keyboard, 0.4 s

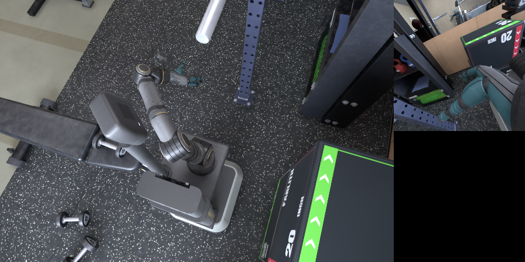R -109 936 619, 53 44 73, 70 25 -66, 81, tips 13 -10 103, 18 89 104, 3 90 105. Camera 2013, -9 93 35, 100 10 0

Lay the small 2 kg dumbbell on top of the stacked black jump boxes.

> f36
